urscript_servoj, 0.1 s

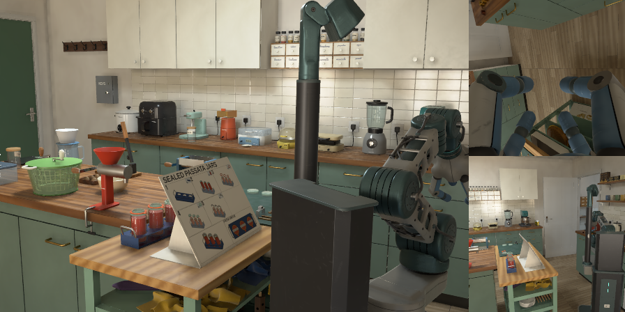R joints -16 -1 -65 137 2 66 -139, 426 101 270, 65 18 -74, -71 49 -50, 57, tips 0 -38 158, 38 0 157, 0 38 157, -37 0 158. Torso joints 579. Base. Camera -752 -670 578, 51 84 -17, 86 -52 1
servoj([-0.2737, -0.0203, -1.1361, 2.3977, 0.0340, 1.1456, -2.4266])
rq_move(164)
set_thumb([0.000, -0.038, 0.158])
set_index([0.038, 0.000, 0.157])
set_middle([0.000, 0.038, 0.157])
set_ring([-0.037, 0.000, 0.158])
set_torso([0.579])
set_base([0.000, 0.000, 0.0000])

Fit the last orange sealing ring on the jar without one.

servoj([-0.2766, -0.0168, -1.1328, 2.3979, 0.0339, 1.1423, -2.4270])
rq_move(165)
set_middle([0.000, 0.038, 0.158])
set_ring([-0.038, 0.000, 0.157])
set_base([0.065, 0.004, 0.1208])
